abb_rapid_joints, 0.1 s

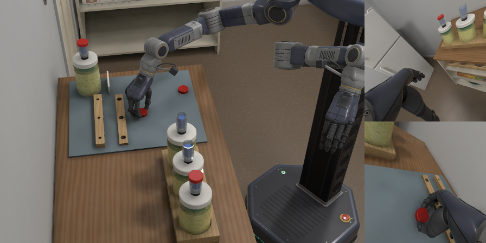R joints 66 64 -78 71 69 -56 -12, 581 -398 885, 0 0 -100, 98 21 0, 34, tips 15 22 124, 24 70 125, 6 70 125, -10 40 63, -21 39 57. L joints -58 81 56 137 -78 -98 -51, 355 237 1084, 0 0 -100, -94 -34 0, 96, tips 15 12 123, 21 -106 124, 4 -106 125, -13 -107 122, -28 -104 102. Torso joints 587. Base. Camera 1417 803 2158, -48 -56 -67, -76 65 0
T_ROB_R: MoveAbsJ [65.8,63.9,-77.7,71.2,68.6,-55.7,-12.1], vmax, fine, tool0;
T_ROB_R: g_MoveTo 33.7;
T_ROB_R: Set_thumb [15.4,21.5,123.9];
T_ROB_R: Set_index [24.1,70.1,125.1];
T_ROB_R: Set_middle [6.2,70.4,125.0];
T_ROB_R: Set_ring [-9.7,39.9,63.3];
T_ROB_R: Set_little [-21.4,39.1,56.9];
T_ROB_L: MoveAbsJ [-58.5,81.1,55.6,137.1,-78.3,-98.3,-50.6], vmax, fine, tool0;
T_ROB_L: g_MoveTo 96.0;
T_ROB_L: Set_thumb [15.1,12.0,123.1];
T_ROB_L: Set_index [21.1,-105.7,124.2];
T_ROB_L: Set_middle [4.0,-106.2,125.3];
T_ROB_L: Set_ring [-12.5,-106.9,121.5];
T_ROB_L: Set_little [-28.1,-104.4,102.2];
Set_torso [586.7];
Set_base [0.0,0.0,0.0];

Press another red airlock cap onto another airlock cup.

T_ROB_R: MoveAbsJ [65.7,65.4,-76.7,72.6,68.9,-57.5,-10.7], vmax, fine, tool0;
T_ROB_R: g_MoveTo 18.7;
T_ROB_R: Set_thumb [17.2,41.5,119.2];
T_ROB_R: Set_index [22.9,58.0,123.0];
T_ROB_R: Set_middle [6.0,60.4,122.0];
T_ROB_R: Set_ring [-9.7,39.9,60.2];
T_ROB_R: Set_little [-20.4,39.7,55.3];
Set_base [0.1,0.1,0.0];
